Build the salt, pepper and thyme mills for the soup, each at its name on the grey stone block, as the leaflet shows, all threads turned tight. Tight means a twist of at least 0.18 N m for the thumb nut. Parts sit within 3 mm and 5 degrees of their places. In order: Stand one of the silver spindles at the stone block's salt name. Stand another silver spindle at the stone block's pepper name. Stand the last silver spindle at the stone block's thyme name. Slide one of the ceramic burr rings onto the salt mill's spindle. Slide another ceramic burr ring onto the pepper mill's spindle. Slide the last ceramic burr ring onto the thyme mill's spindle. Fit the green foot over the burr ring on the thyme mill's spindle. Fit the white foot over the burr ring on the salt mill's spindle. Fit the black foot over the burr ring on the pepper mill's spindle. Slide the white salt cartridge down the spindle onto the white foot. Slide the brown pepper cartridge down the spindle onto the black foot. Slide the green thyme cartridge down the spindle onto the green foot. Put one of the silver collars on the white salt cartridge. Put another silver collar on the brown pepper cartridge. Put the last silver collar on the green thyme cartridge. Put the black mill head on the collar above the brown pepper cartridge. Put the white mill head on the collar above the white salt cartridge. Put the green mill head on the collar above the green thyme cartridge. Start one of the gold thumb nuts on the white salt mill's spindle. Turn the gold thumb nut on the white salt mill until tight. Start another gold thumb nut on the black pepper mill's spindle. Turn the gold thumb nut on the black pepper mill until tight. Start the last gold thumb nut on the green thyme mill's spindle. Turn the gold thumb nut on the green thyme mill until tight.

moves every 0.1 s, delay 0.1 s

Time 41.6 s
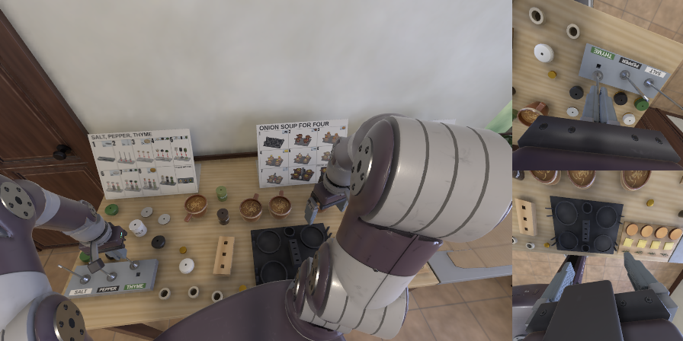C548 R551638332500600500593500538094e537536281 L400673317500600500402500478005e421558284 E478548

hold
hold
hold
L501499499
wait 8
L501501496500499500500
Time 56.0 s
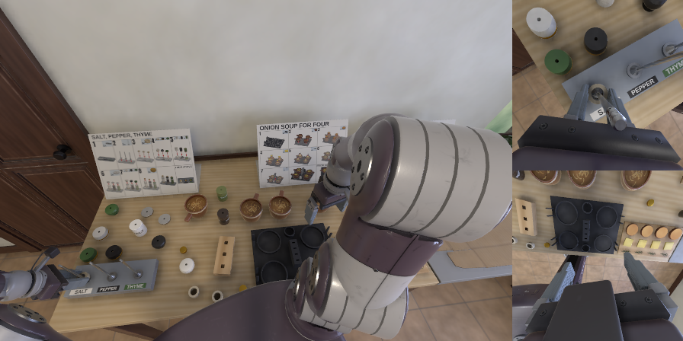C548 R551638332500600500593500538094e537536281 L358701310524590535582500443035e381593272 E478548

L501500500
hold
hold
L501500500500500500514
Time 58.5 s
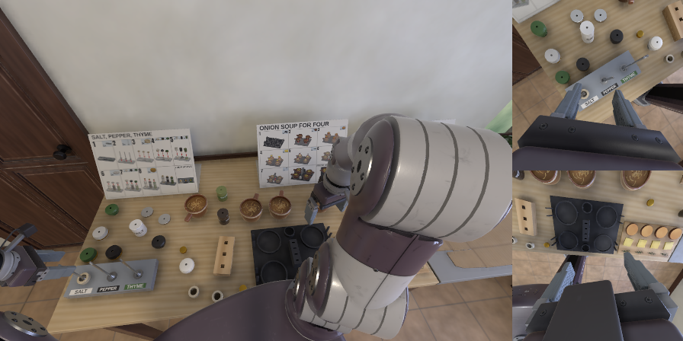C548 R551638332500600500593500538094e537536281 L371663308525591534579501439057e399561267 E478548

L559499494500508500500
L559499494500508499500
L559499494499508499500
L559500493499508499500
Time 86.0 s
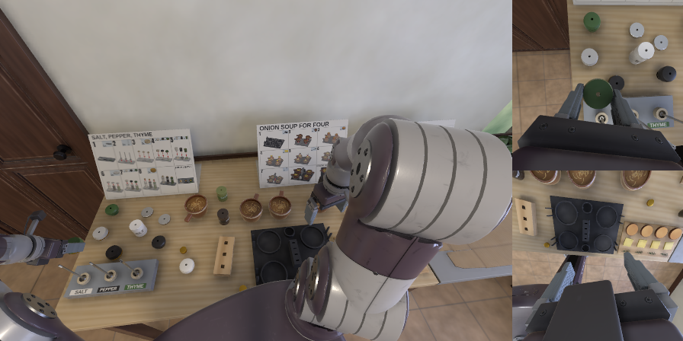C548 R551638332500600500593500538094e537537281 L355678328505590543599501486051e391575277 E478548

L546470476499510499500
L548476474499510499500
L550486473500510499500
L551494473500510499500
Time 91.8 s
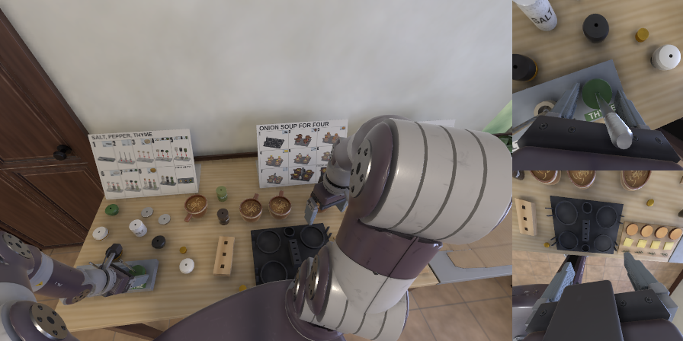C548 R551638332500600500593500538094e537537281 L402703313518590539591500458065e404584279 E478548

L500485499499500500500
L500472499
L500460500500500500500
L500451506500499500500
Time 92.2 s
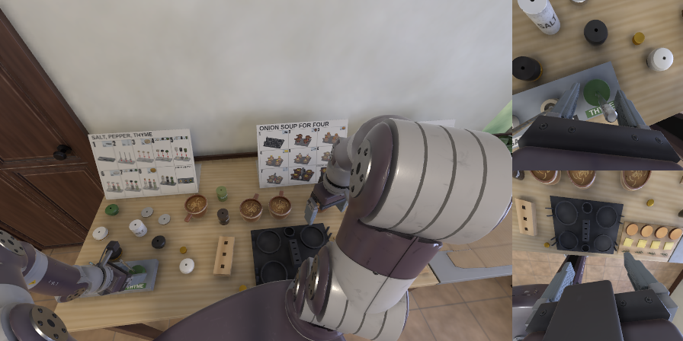C548 R551638332500600500593500538094e537537281 L402697313518591538591500458065e406578278 E478548

L500451513500497500508
L498462528500494499500
L494475542500491499500
L485489549500489499500
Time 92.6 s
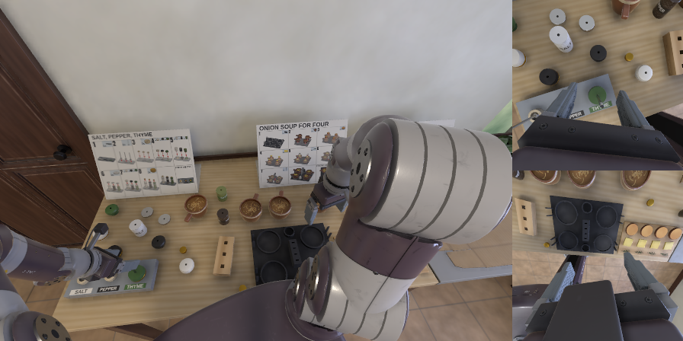C548 R551638333500600500593500538094e537537282 L401678319515591539593501463073e412562277 E478548

L475499548501487500500
L464505539501486500500
L455507529501487500500
L449508522501487500500
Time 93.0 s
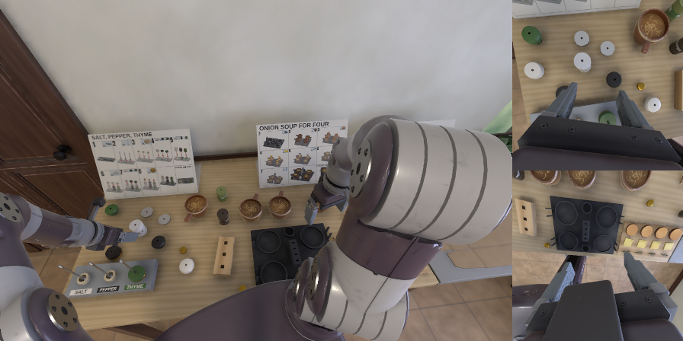C548 R551638332500600500593500538094e537537281 L392676338509591541598500480073e410565286 E478548

L446508518501487501500
L446509516501488501500
L446510516501487501500
L449514516501486501500
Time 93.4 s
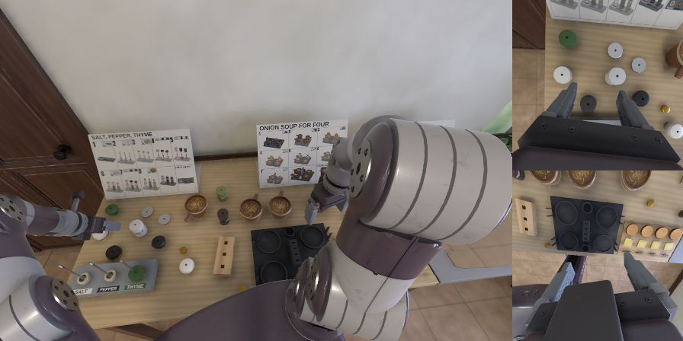C548 R551638332500600500593500538094e537537281 L370681347502591542600499497073e400576290 E478548

L452520514501486501500
L464529510501487501500
L476535506501488501500
L488529502501491501500
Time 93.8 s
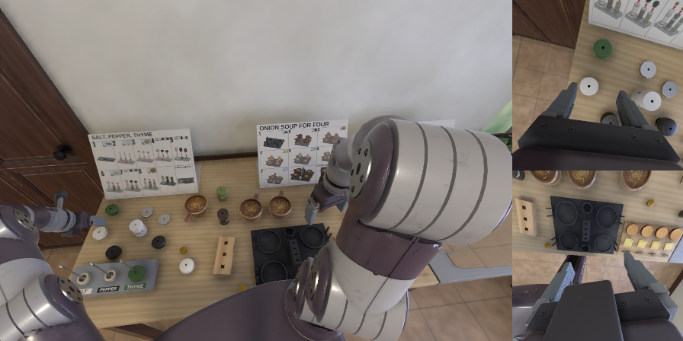C548 R551638332500600500593500538094e537537281 L351690353494591541599499517073e392592293 E478548

L496519500501494501500
L500509499501497501500
hold
hold
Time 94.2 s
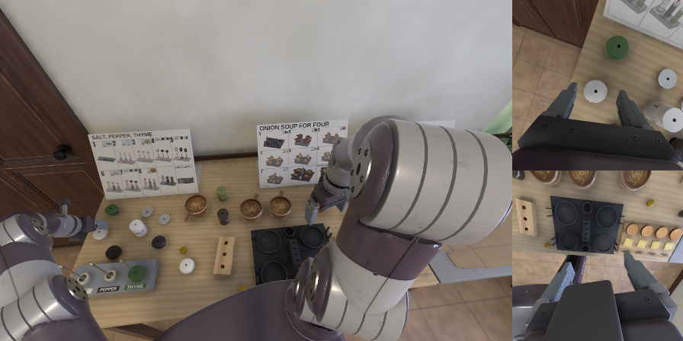C548 R551638332500600500593500538094e537537281 L348699354490591541597499526073e391600295 E478548

hold
L500504500
L500510500
L500519500
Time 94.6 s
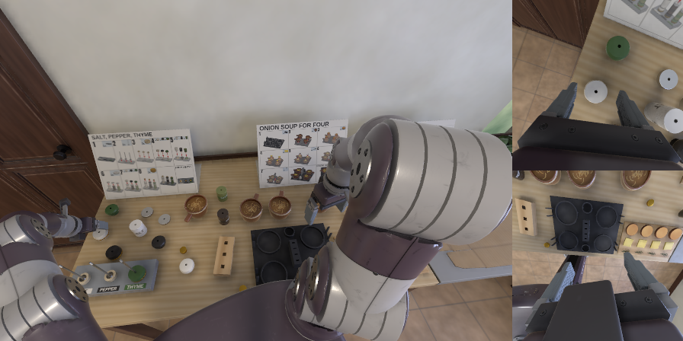C548 R551638332500600500593500538094e537537281 L347700354489591541597500526073e391601295 E478548

L500524500
L500521499
L500513499
L501505499
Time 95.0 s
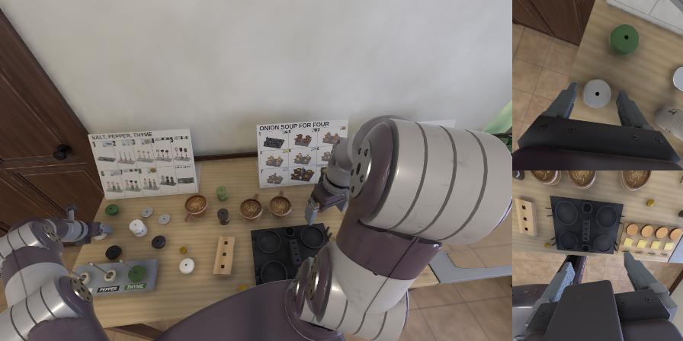C548 R551638332500600500593500538094e537537281 L347709354489591541597500526073e390610296 E478548

hold
L501499499
L500499499500500500466
hold
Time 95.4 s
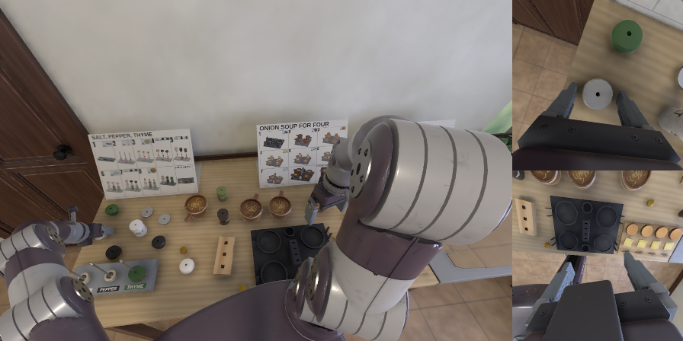C548 R551638332500600500593500538094e537537281 L347710354489590541597500526073e390611296 E478548

hold
hold
hold
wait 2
L501492500
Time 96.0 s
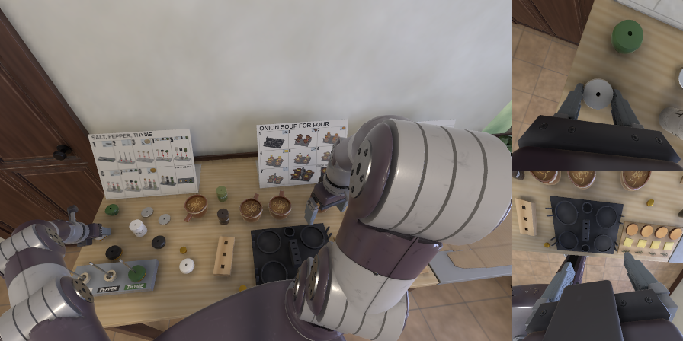C548 R551638332500600500593500538094e537537281 L347711354489591541597500526052e390611296 E478548

L501484500
L501470499
L501458498
L503450492
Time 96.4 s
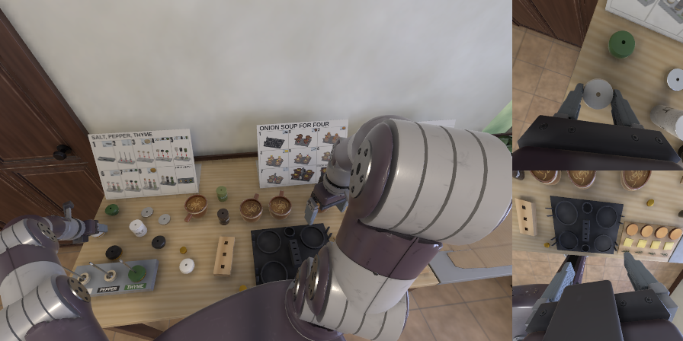C548 R551638332500600500593500538094e537537281 L347702354489590541597500526052e391605295 E478548

L504448485499501500500
L507451475499503500500
L509457465499504499500
L510464457500504499500
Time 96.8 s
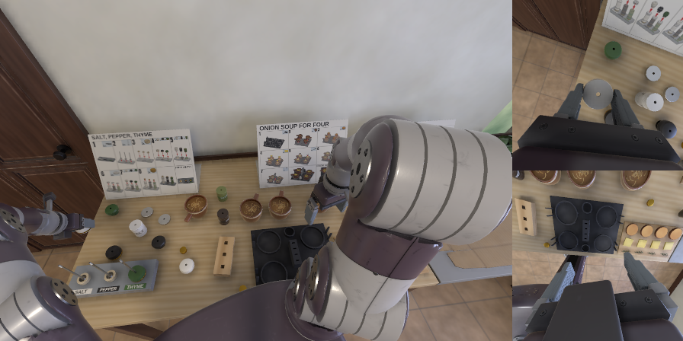C548 R551638332500600500593500538094e537537281 L349681347489590542597501524052e393585290 E478548

L511470453499504499500
L512473451499504499500
L513474450499505499500
L513477449499505499500
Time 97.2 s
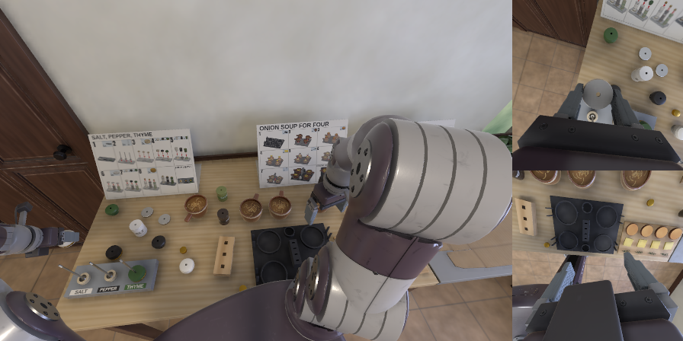C548 R551638332500600500593500538094e537537281 L353669328491590542598501518052e396568278 E478548

L513482448499505499500
L512490449499505499500
L512498453499504499500
L509505467499503499500
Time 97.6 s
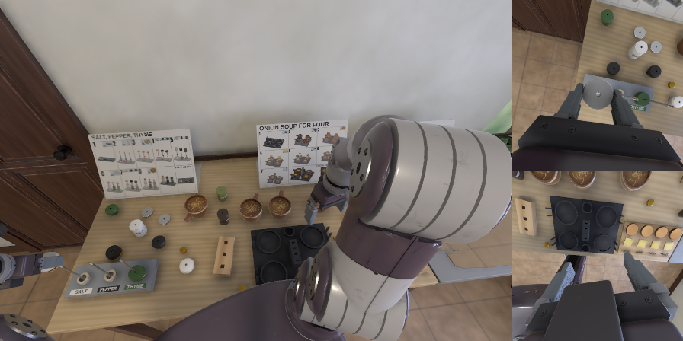C548 R551638332500600500593500538094e537537281 L357662307495590543599500511052e400558265 E478548

L505508482
L502506493499501500500
hold
hold
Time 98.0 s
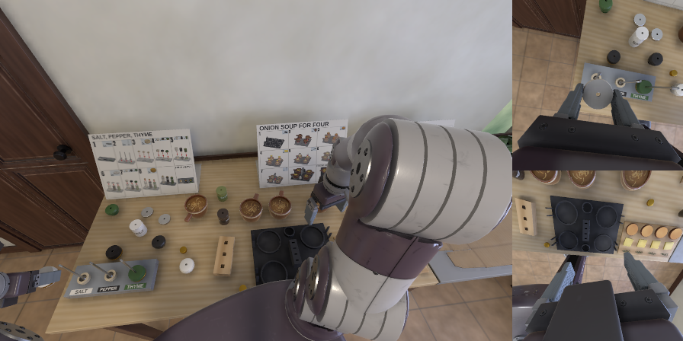C548 R551638332500600500593500538094e537537281 L359665300496591542600500509052e400557260 E478548

hold
hold
hold
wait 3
L500500506
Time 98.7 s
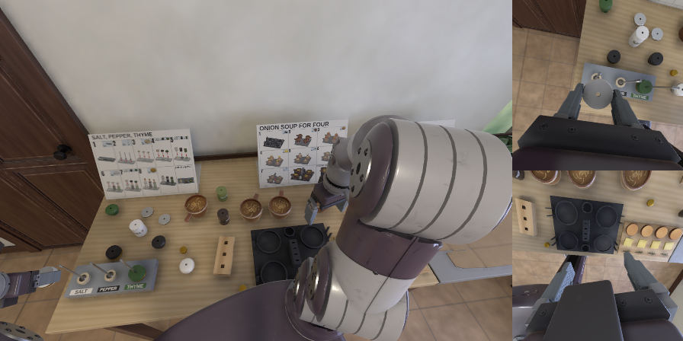C548 R551638332500600500593500538094e537537281 L359665300496591542600500509052e400557260 E478548

L499501514
L498506522
L498510525
L499512517
